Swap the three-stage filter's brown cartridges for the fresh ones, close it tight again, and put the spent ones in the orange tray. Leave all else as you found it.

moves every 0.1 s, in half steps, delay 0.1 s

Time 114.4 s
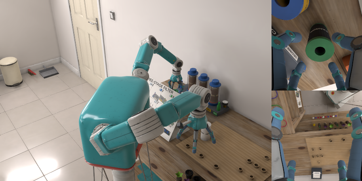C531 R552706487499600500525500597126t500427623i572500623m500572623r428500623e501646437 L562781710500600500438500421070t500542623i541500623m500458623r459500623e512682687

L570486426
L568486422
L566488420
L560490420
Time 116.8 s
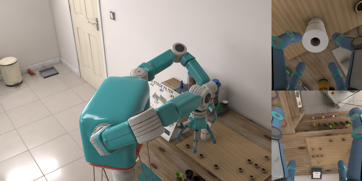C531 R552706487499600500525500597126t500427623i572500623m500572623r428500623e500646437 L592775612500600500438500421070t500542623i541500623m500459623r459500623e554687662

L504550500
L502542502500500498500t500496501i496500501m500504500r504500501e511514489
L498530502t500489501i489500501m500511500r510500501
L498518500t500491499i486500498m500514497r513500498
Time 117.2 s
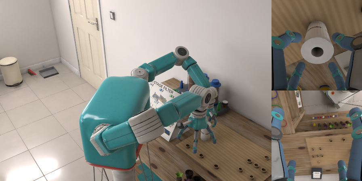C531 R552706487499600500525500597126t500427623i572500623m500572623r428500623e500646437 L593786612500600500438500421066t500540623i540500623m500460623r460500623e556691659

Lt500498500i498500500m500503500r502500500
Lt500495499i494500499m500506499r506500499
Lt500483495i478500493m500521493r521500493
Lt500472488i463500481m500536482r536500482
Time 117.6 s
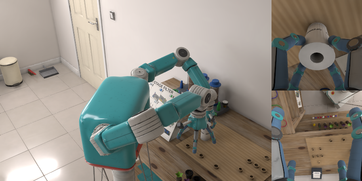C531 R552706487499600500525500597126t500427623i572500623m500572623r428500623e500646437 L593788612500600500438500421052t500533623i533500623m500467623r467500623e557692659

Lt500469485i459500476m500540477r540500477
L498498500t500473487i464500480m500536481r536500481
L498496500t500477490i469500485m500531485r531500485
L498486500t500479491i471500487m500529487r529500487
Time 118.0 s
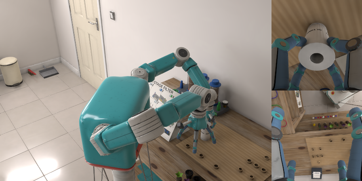C531 R552706487499600500525500597126t500427623i572500623m500572623r428500623e500646437 L593788612500600500438500421049t500531623i531500622m500468622r468500622e557692659

L500472504t500480492i472500488m500528488r528500488
L500450520500498500500m500527489r527500489
L498434540500494500500t500481493i473500489
L498430564500494500500r526500489
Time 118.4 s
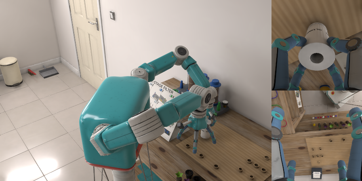C531 R552706487499600500525500597126t500427623i572500623m500572623r428500623e500646437 L593780615500600500439500421050t500532623i532500623m500468623r468500622e552687664

L498434580500494500500m500526489
L499442592
L496448596500496502500
L494454598500494502500i474500489r525500490
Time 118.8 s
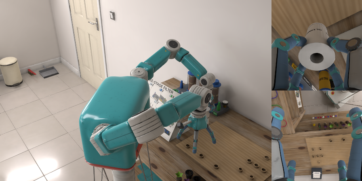C531 R552706487499600500525500597126t500427623i572500623m500572623r428500623e501646437 L593767633500600500442500418050t500532623i532500623m500468623r468500622e539682674

L492458600500494500500
L490462603500494500500
L486466603500494500500
L480468603500494500500
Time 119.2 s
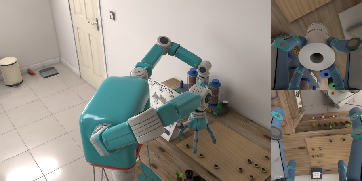C531 R552706487499600500525500597126t500427623i572500623m500572623r428500623e501646437 L592759655500600500446500416050t500532623i532500623m500468623r468500622e527680681

L476470602500494500500
L472472600
L468476601502496500500
L460478599502494500500
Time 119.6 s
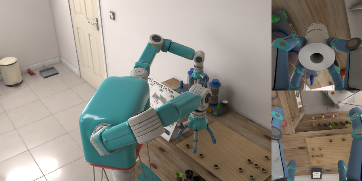C531 R552706487499600500525500597126t500427623i572500623m500572623r428500623e501646437 L587753677500600499449500414050t500532623i532500623m500468623r468500622e516679685

L454480596500494500500
L451482594500494500500
L445486593500494502500
L441488591500494502500e459506508
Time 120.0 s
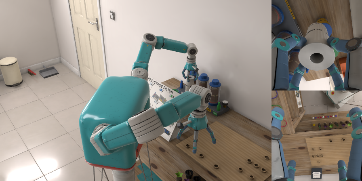C531 R552706487499600500525500597126t500427623i572500623m500572623r428500623e501646437 L577749698500600500453500412050t500532623i532500623m500468623r468500622e507678686

L437492588502494500500e461508508
L435500584e467500505
L434512580500496500500e476498502
L438532574500494500500e488506503
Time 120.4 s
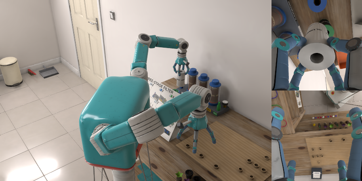C531 R552706487499600500525500597126t500427623i572500623m500572623r428500623e501646437 L564749717500600500456500410050t500532623i532500623m500468623r468500622e500679688

L443554567502494500500e500508502
L450570555500496500500
L455580546500496500500
L466586539502496500500
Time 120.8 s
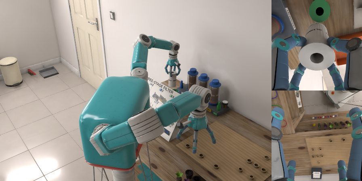C531 R552706487499600500525500597126t500427623i572500623m500572623r428500623e500646437 L552763731500600499460499408050t500532623i532500623m500468623r468500622e503681688

L473590533502496500500
L482588524502496500500e575538493
L488582515500494498500e555552497
L489574505e536554502
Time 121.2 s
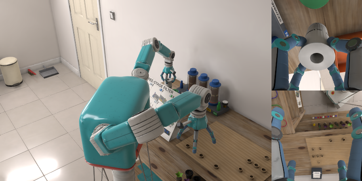C531 R552706487499600500525500597126t500427623i572500623m500572623r428500623e500646437 L547781737500600500463500407050t500532623i532500623m500468623r468500622e517688687

L492554503t500486495i480500493m500520493r519500493e518542502
L496520500t500495499i493500499m500507499r507500499
L498502498t500501500i501500500m500499500r499500500
Lt500502500i502500500m500498500r498500500
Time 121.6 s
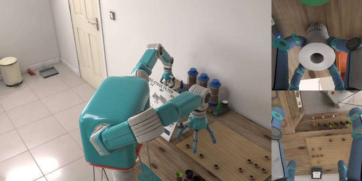C531 R552706487499600500525500597126t500427623i572500623m500572623r428500623e500646437 L546790738501600500465501406052t500533623i532500623m500468623r467500623e519693687

Lt500503500i503500500m500497500r497500500
Lt500504500i504500500m500496500r497500500
L498498500500498500500t500506500i506500500m500494500r494500500
hold
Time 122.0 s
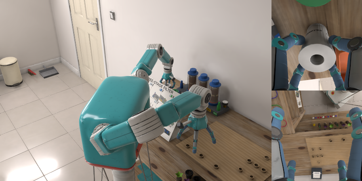C531 R552706487499600500525500597126t500427623i572500623m500572623r428500623e501646437 L546791738500600500465500406059t500537623i536500623m500464623r464500623e520693687

hold
L500488500t500502500i503500500m500497500r497500500
L498476500
L498464500
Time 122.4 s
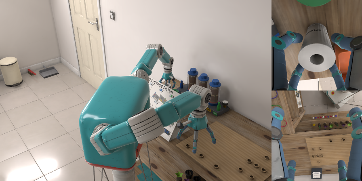C531 R552706487499600500525500597126t500427623i572500623m500572623r428500623e501646437 L546790738500600500465500406068t500541623i541500623m500460623r459500623e518691687

L498452496t500504500i504500500m500496500r496500500
L504432482t500505500i506500500m500494500r495500500
L512416463i505500500
L518414443
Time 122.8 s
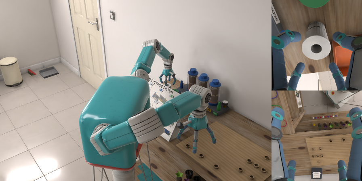C531 R552706487499600500525501597126t500427623i572500623m500572623r428500623e501646437 L547778735501600500465500406076t500545623i545500623m500455623r455500623e509681687

L523420430500498502500t500501500e444450492
L528430422
L530438419
L533444413
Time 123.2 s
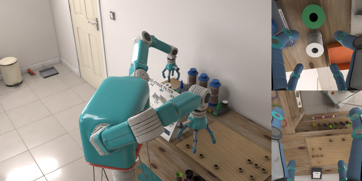C531 R552706487499600500525501597126t500427623i572500623m500572623r428500623e501646437 L553761719500600500465500406079t500546623i547500623m500453623r454500623e498671685

L529448410
L529452408
L530454404
L528458404
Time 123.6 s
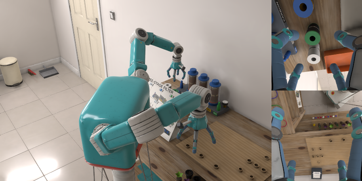C531 R552706487499600500525501597126t500427623i572500623m500572623r428500623e501646437 L559750699500600501465500406079t500546623i547500623m500453623r454500623e495667683

L526462402498500498500
L524464400
L522464400
L520468397e523516506
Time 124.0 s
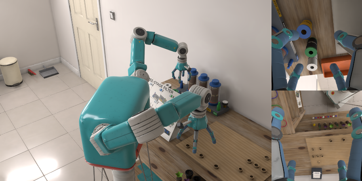C531 R552706487499600500525501597126t500427623i572500623m500572623r428500623e500646437 L565742677500600500465501406079t500546623i547500623m500453623r454500623e496667683

L518470397
L516472395
L512474395
L510476395
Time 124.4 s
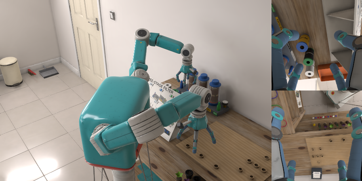C531 R552706487499600500525500597126t500427623i572500623m500572623r428500623e500646437 L568736655500600500465500406079t500546623i547500623m500453623r454500623e505671684

L509476392
L507480392
L505482390
L503484392
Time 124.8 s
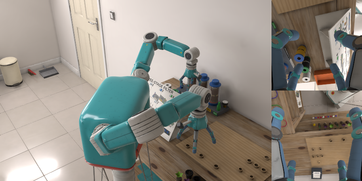C531 R552706487499600500525500597126t500427623i572500623m500572623r428500623e500646437 L570732631500600500465501406079t500546623i547500623m500453623r454500623e522679682

L501486392e596530461
L499488391
L498490395
L497494413
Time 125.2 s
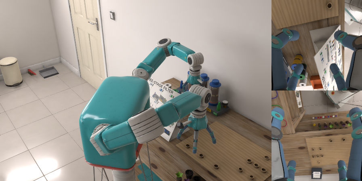C531 R552706487499600500525500597126t500427623i572500623m500572623r428500623e500646437 L570729608500600501465501406079t500546623i547500623m500453623r454500623e544685671

L498496436
L497496466
hold
hold
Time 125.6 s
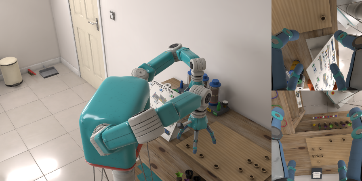C531 R552706487499600500525500597126t500427623i572500623m500572623r428500623e500646437 L570729596500600501465501406079t500546623i547500623m500453623r454500623e551687664

hold
B500500501
B497500507
B490500520
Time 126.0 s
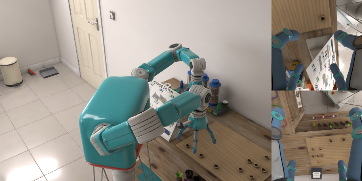C531 R552706487499600500525500597126t500427623i572500623m500572623r428500623e501646437 L570729596500600500465500406079t500546623i547500623m500453623r454500623e550687665

R494496503 L494496503 B484500536
B479501548
R495496503 L493496503498498500500 B474502560
B469502573
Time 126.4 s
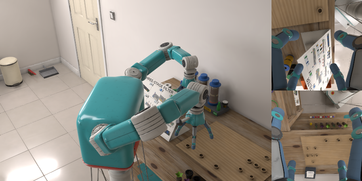C531 R549706496500600500516500599126t500427623i572500623m500572623r428500623e503646442 L557728606500600500474500403079t500546623i547500623m500453623r454500623e527687674

L500498502 B467503585
B467504590
R497496501 B468505595
B470506594
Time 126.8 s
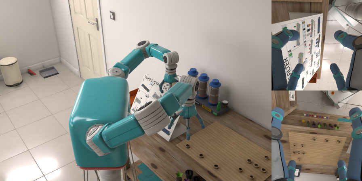C531 R543706512500600500498500600126t500427623i572500623m500572623r428500623e508646451 L531728622500600500492500400079t500546623i547500623m500453623r454500623e490687684

B474508588
B478510576
B483511564
B490512548
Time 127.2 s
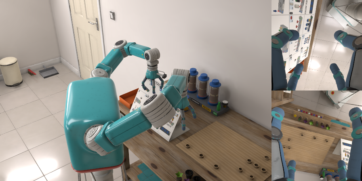C531 R538706526500600499482500598126t500427623i572500623m500572623r428500623e514646460 L509728632500600499508499400079t500546623i547500623m500453623r454500623e459687687

R502500501 B495513529
L504500501 B497514518
R502498494 L502498497 B497514518
B496515523
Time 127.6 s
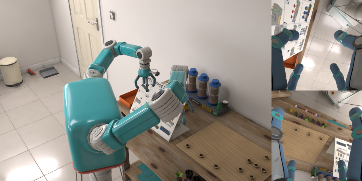C531 R540707534499600499474501597126t500427623i572500623m500572623r428500623e520646465 L502729638500600499517499401079t500546623i547500623m500453623r454500623e449687688

B496516531
B496517540
R502498504 B496518546
B496519554
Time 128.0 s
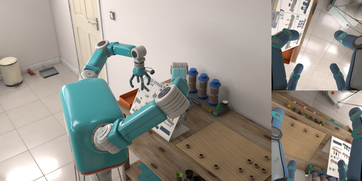C531 R540706543500600499464500593126t500427623i572500623m500572623r428500623e529646474 L492729643500600500526500404079t500546623i547500623m500453623r454500623e433687687

R497498500 B496521558
R497498500 B496523562
L497498500 B496525567
B496528568
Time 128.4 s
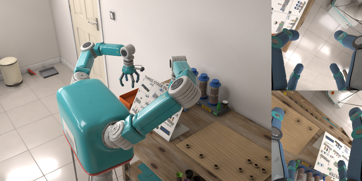C531 R540706562500600499447500585126t500427623i572500623m500572623r428500623e543646493 L473728650500600500545500411079t500546623i547500623m500453623r454500623e406687682

B496531570
L499496498 B496533575
B496536577
B497539577
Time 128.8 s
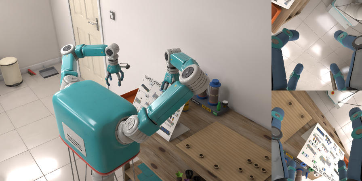C531 R535706583500600499429500571126t500427623i572500623m500572623r428500623e553646515 L450728654500600500563500423079t500546623i547500623m500453623r454500623e378687671

R497498499 B498541586
L498498501 B501543586
B503546579
B506548566
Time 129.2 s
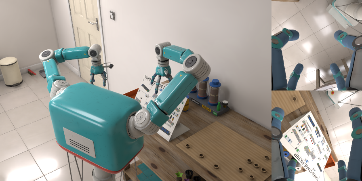C531 R522706605500600499413500550126t500427623i572500623m500572623r428500623e558646547 L422728651500600500582500442079t500546623i547500623m500453623r454500623e347687647

B507550549
B506552543
B505554538
L498498500 B505556533
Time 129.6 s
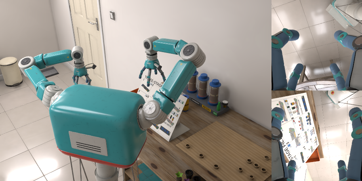C531 R510706623500600499405500530126t500427623i572500623m500572623r428500623e557646572 L402728646500600500592500461079t500546623i547500623m500453623r454500623e331687628

L500498500 B504558526
B503559519
R504496499 B503561515
B503561513
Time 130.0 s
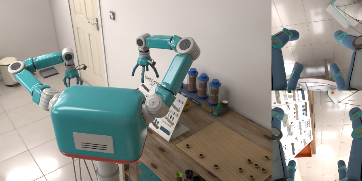C531 R502706632500600499402500518126t500427623i572500623m500572623r428500623e555646586 L392729643500600500596500472079t500546623i547500623m500453623r454500623e323687616

B502563498
B501564488
R505498495 L507496497
hold
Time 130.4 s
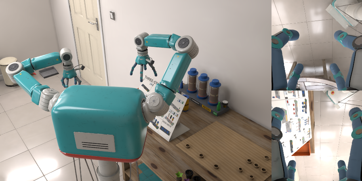C531 R502706633500600499402500518126t500427623i572500623m500572623r428500623e556646584 L392729643500600500596500472080t500546623i547500623m500453623r454500623e325687619

L494498497
hold
hold
hold
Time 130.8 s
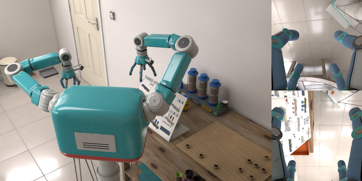C531 R499706634500600499401501516126t500427623i572500623m500572623r428500623e555646587 L389729642500600500597499475080t500546623i547500623m500453623r454500623e323687615

hold
hold
hold
B500500501
